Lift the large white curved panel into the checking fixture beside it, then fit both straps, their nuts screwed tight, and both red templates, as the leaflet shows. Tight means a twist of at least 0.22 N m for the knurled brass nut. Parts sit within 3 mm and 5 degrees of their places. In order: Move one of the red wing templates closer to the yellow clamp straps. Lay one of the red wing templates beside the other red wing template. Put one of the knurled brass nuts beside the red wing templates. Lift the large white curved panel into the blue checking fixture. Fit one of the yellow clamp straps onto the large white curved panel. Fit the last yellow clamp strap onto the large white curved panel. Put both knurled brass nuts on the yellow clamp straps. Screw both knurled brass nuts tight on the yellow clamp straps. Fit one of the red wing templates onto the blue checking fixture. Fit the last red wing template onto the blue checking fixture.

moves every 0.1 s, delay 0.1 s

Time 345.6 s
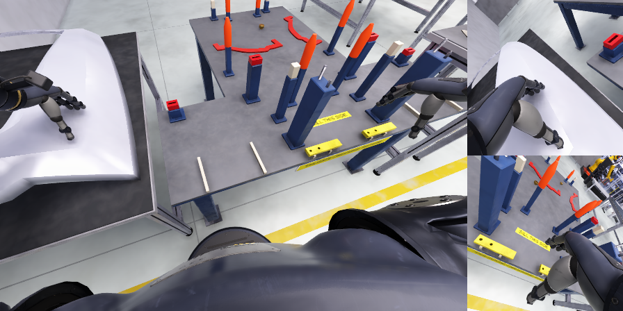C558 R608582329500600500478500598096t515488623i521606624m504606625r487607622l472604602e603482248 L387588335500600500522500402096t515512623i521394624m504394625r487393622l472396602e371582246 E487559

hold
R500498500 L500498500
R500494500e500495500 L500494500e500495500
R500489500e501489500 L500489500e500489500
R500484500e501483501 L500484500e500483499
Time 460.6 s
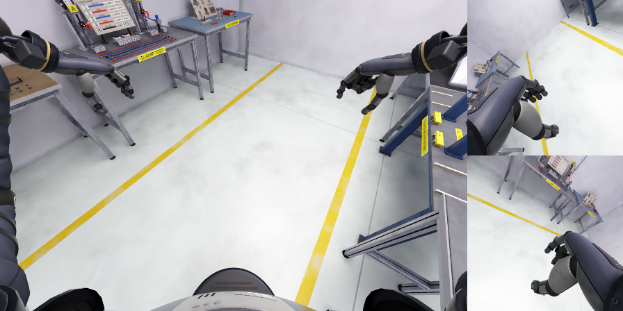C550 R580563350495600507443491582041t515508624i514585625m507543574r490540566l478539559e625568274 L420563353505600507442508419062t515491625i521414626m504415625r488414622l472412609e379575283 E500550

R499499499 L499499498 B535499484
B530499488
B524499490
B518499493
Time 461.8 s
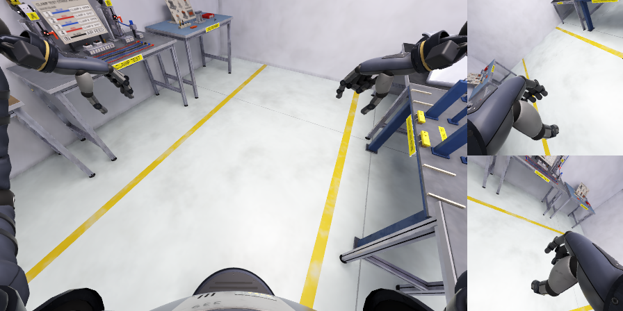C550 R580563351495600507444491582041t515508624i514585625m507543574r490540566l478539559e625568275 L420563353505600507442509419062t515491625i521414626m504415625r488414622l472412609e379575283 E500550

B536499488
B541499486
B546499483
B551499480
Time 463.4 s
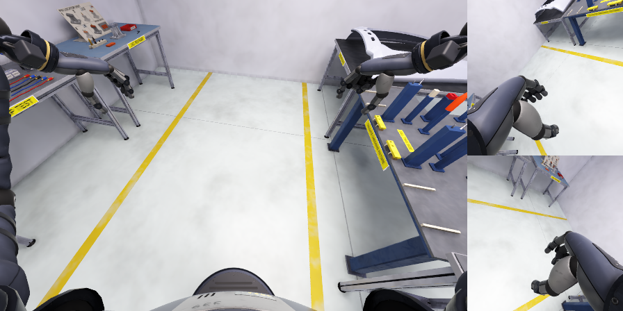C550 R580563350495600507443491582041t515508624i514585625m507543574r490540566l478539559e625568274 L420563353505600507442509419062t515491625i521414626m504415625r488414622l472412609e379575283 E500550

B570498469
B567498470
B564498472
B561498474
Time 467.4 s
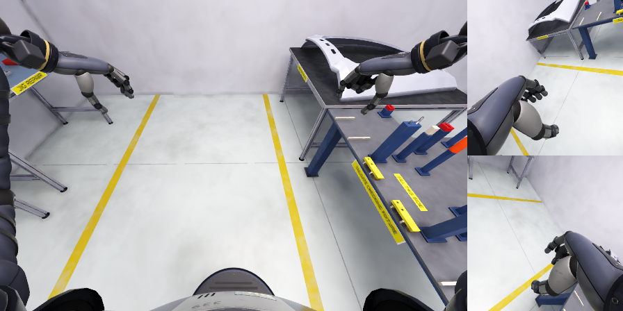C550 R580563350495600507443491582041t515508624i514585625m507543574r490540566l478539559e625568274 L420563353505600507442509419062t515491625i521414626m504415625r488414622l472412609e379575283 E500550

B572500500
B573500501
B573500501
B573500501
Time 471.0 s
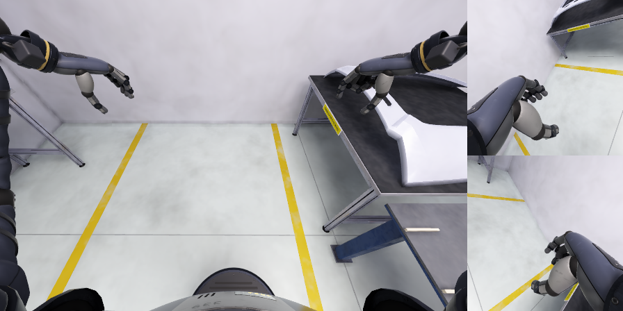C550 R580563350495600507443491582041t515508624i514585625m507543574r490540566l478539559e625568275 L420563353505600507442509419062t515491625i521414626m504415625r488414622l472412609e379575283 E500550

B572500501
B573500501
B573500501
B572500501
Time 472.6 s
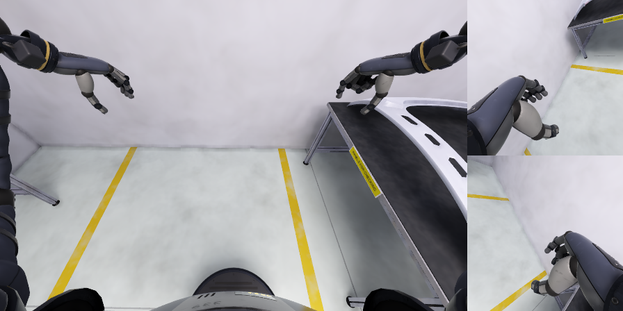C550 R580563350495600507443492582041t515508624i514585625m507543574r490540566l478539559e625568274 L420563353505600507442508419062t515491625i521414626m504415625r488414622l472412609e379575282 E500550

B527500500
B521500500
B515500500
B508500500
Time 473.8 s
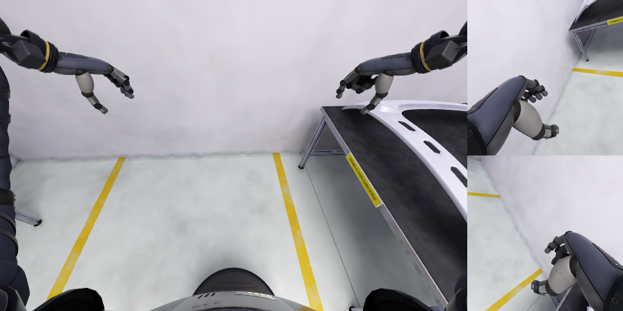C550 R580563350495600507443491582041t515508624i514585625m507543574r490540566l478539559e625568275 L420563353505600507442509419062t515491625i521414626m504415625r488414622l472412609e379575283 E500550

R501500500 L501500501 B537499461
B542499458
B546498455
B550498450
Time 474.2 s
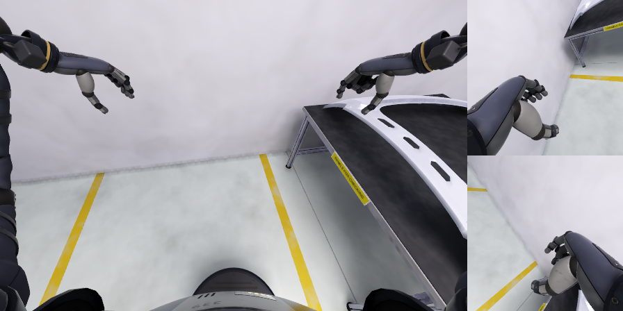C550 R580563350495600507443491582041t515508624i514585625m507543574r490540566l478539559e625568275 L420563353505600507442509419062t515491625i521414626m504415625r488414622l472412609e379575284 E500550

L502500501 B553497447
B557497444
R502500500 B560497441
L501500501 B563497439
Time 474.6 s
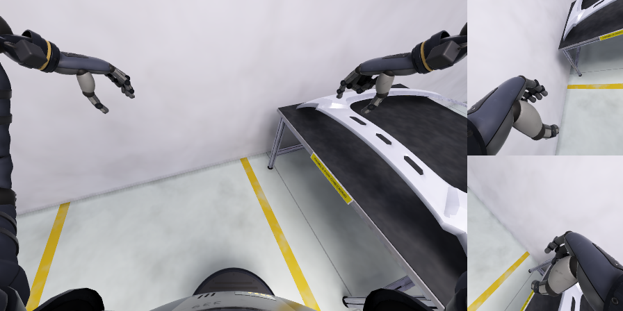C550 R580563350495600507443491582041t515508624i514585625m507543574r490540566l478539559e625568275 L421563353505600507442509419062t515491625i521414626m504415625r488414622l472412609e379575284 E500550

B565496435
R501501500 B567496433
B569495432
B571495431
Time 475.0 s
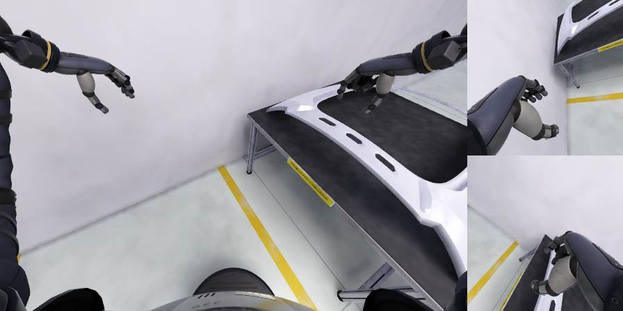C550 R580563350495600507443491582041t515508624i514585625m507543574r490540566l478539559e626568274 L421563353505600507442509419062t515491625i521414626m504415625r488414622l472412609e380575283 E500550

R502500500 B573495430
B574495429
B574495428
B574495428
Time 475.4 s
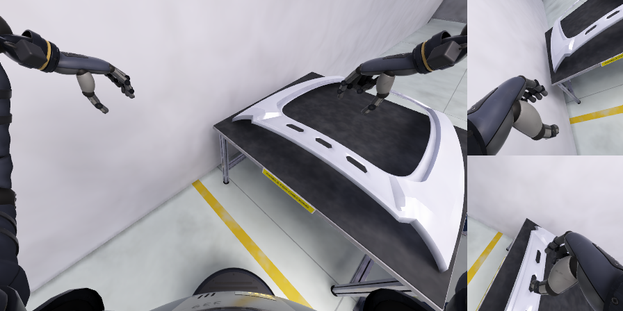C550 R580563350495600507443491582041t515508624i514585625m507543574r490540566l478539559e626568274 L421563353505600507442508419062t515491625i521414626m504415625r488414622l472412609e380575283 E500550

L502499499 B573495428
B573494428
B572495429
B571495432
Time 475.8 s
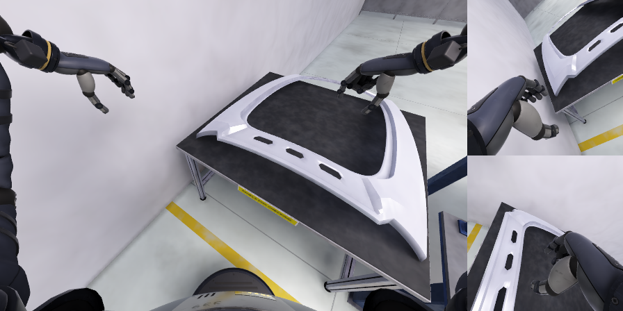C550 R580563350495600507444491582041t515508624i514585625m507543574r490540566l478539559e626568274 L421563353505600507442508419062t515491625i521414626m504415625r488414622l472412609e379575283 E500550

B570495433
B568495434
B565495437
B563496440
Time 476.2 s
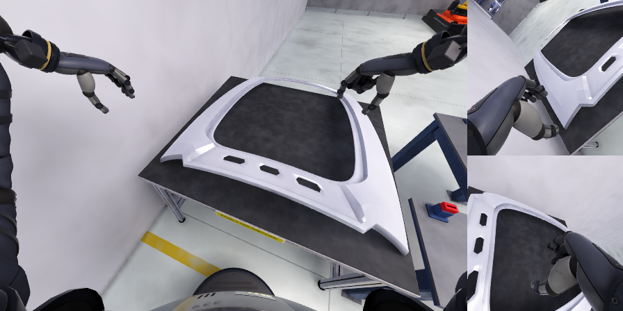C550 R580563350495600507443492582041t515508624i514585625m507543574r490540566l478539559e626568274 L421563353505600507442508419062t515491625i521414626m504415625r488414622l472412609e380575283 E500550

B560496444
B557496446
B553496448
B549497453
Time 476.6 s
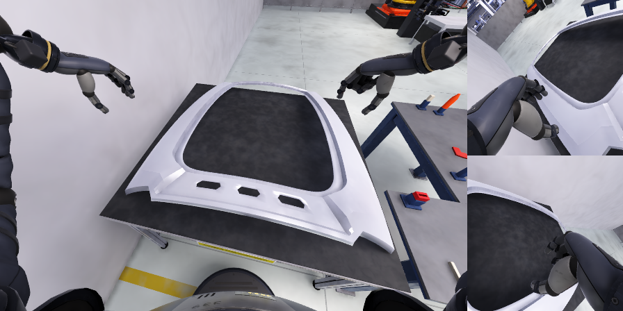C550 R580563350495600507443491582041t515508624i514585625m507543574r490540566l478539559e626568274 L421563353505600507442508419062t515491625i521414626m504415625r488414622l472412609e379575283 E500550

B546497458
R499499498 B542498462
L499499498 B537498466
B533498471
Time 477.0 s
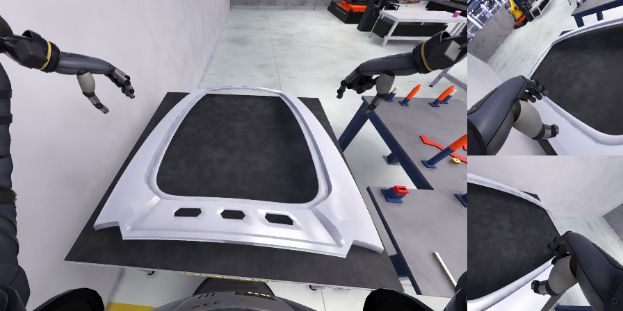C550 R580563350495600507443491582041t515508624i514585625m507543574r490540566l478539559e625568274 L420563353505600507442508419062t515491625i521414626m504415625r488414622l472412609e379575283 E500550

B528499476
R501499499 B523499482
R499499499 L498499498 B518499486
B514499490
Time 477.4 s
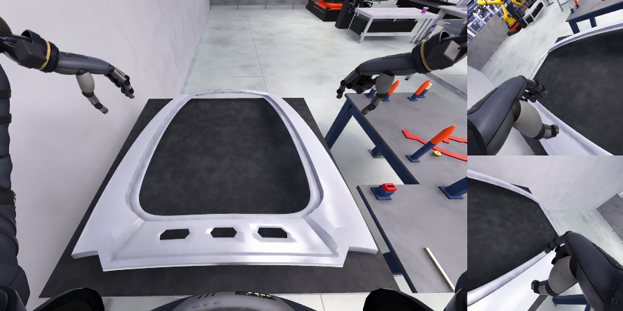C550 R580563350495600507444491582041t515508624i514585625m507543574r490540566l478539559e625568274 L420563353505600507442508419062t515491625i521414626m504415625r488414622l472412609e379575283 E500550

L499500498 B509499494
hold
hold
hold
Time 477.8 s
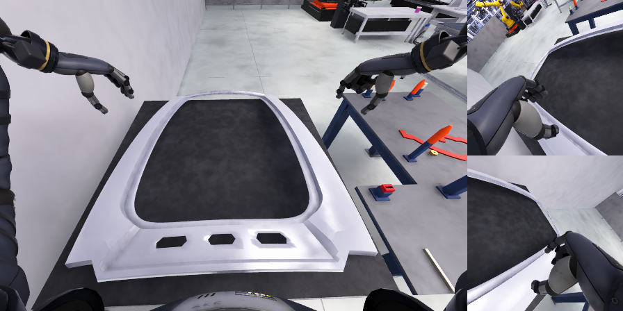C550 R580563350495600507443491582041t515508624i514585625m507543574r490540566l478539559e625568274 L420563353505600507442508419062t515491625i521414626m504415625r488414622l472412609e379575283 E500550

hold
hold
hold
hold
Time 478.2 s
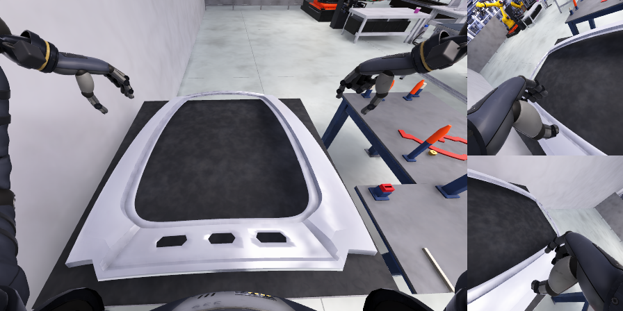C550 R580563350495600507443491582041t515508624i514585625m507543574r490540566l478539559e625568274 L420563353505600507442508419062t515491625i521414626m504415625r488414622l472412609e379575283 E500550

hold
hold
R500500500
Ri501501500 B500500500
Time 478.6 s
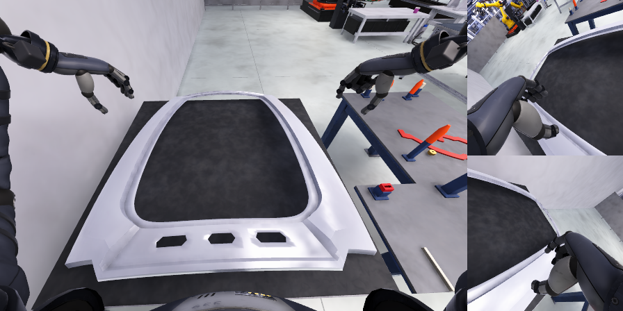C550 R580563350495600507443491582041t515508624i514585625m507543574r490540566l478539559e625568275 L420563353505600507442509419062t515491625i521414626m504415625r488414622l472412609e379575283 E500550

R500500500t500498501i501503501m499500504r500500501
Rt500492501i502510501m499501518r500498511l501499504
Rt500486500i504516500m498520540r498508536l501499523
Rt500483498i505515498m498550545r496538553l498520545
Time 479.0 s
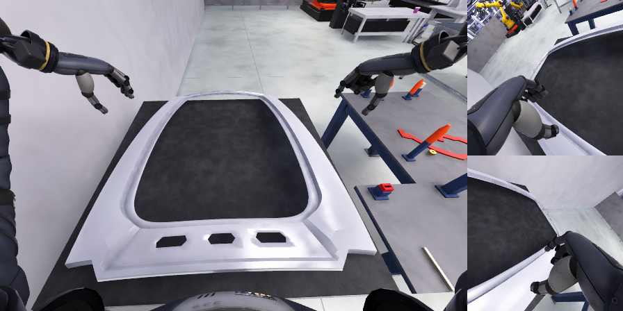C550 R580563350495600507443491582055t515500625i517596626m505545595r490538580l480537567e625568275 L420563353505600507442509419062t515491625i521414626m504415625r488414622l472412609e379575283 E500550

Ri504510498m499559531r495564542l491554542
Rm500544511r497558519l491559521
Rm500520500r502528502l495540499
Rr502511498l501517494
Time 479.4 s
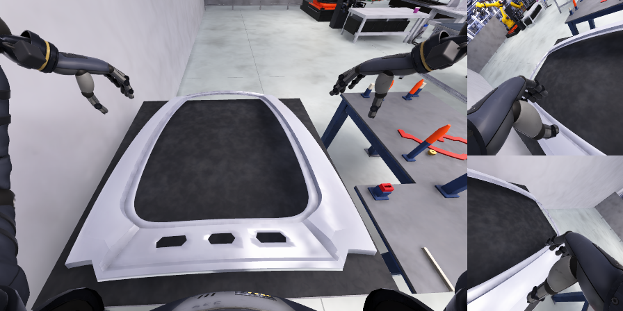C550 R580563350495600507443491582096t515489623i521605624m504604626r486602623l471595607e625568274 L420563353505600507442508419062t515491625i521414626m504415625r488414622l472412609e379575283 E500550

Rt500499500l501510495
Rm500501500l501506497
R500504500l500503498e500504500 L500504500e500504500
R500511500r500501500e500511500 L500511500e500511500
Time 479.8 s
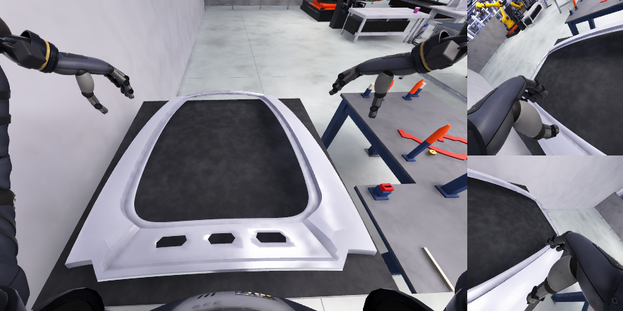C550 R580563350495600507443491582096t515488623i521606624m504606625r487606622l472604602e625568274 L420563353505600507442509419062t515491625i521414626m504415625r488414622l472412609e379575283 E500550

R500519500e500518500 L500519500e500518500
R500524500e501522499 L500524500e499523498
R500526500e501524498 L500526500e499524498
R500525500e500524499 L500525500e500524499
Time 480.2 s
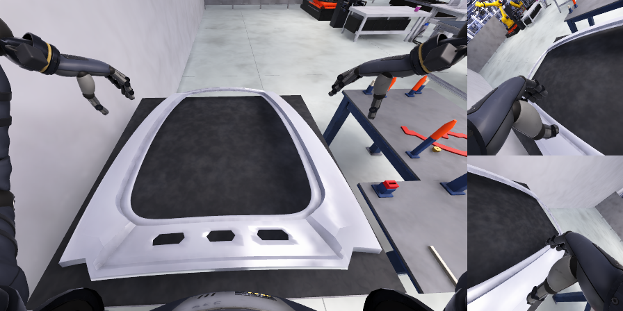C550 R580564350495600507443491582096t515488623i521606624m504607625r487607622l473602604e625568274 L420564353505600507442509419062t515491625i521414626m504415625r488414622l472412609e379575282 E500550

R500522500e500522500 L500522500e500522500
R500521500e500521500 L500521500e500521500
R500520500e500521500 L500520500e500521501
R500516500e499520503 L500516500e501519503
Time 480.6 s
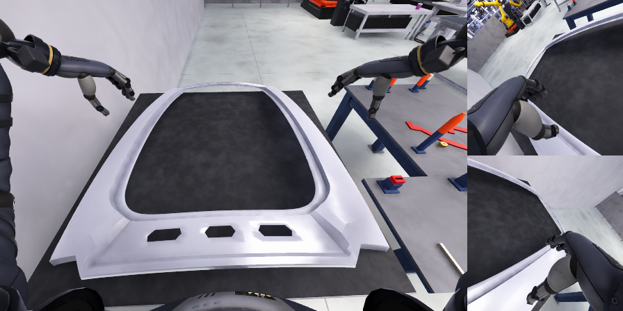C550 R580565350495600507443491582096t515488623i521606624m504607625r487607622l473602604e625568274 L420565353505600507442509419062t515491625i521414626m504415625r488414622l472412609e379576282 E500550

R500508500e499512503 L500508500e501511503
hold
R500499499 L500499499
hold
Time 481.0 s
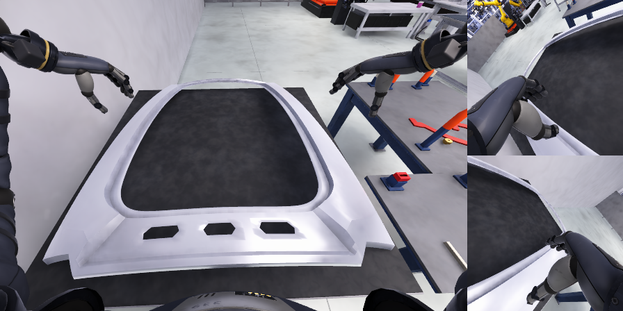C550 R580563350495600507443491582096t515488623i521606624m504607625r487607622l473602604e625568275 L420563353505600507442509419062t515491625i521414626m504415625r488414622l472412609e379575283 E500550

hold
R494508500504492492500t500501500i500499500m500498500r500498500l499501499 L501509507503508508500
R489516500508484484500t500504501i500498500r500496500l499500500 L502517513506516516500
R487519500509481482500t500512503i500493502m500494500 L502520516507519519500
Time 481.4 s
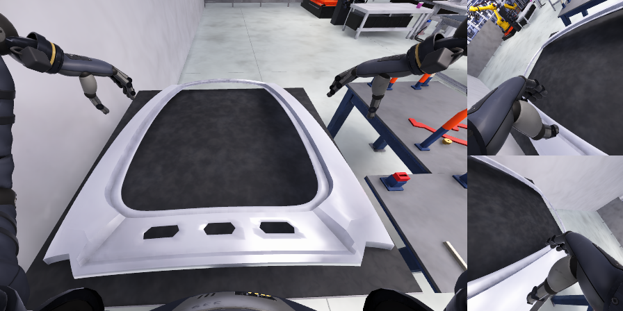C550 R578566351505599513433494574096t515489623i521604625m504605625r487605622l473600605e625568275 L420567356494599511432505427062t515491625i521414626m504415625r488414622l472412609e380575284 E500550

R487519499508481481500t500504501i500496501m500496500r500497500l499500500 L502520516507519519500
R488518499507481480500t500505501i500496501m500499500r500497500l500501500 L503520515506518520500
R488518499506481480500t500499499m500497500r500496500l500499500 L503519514505518521500
R487519500504482479500t500503500m500498500 L502520515503518521500
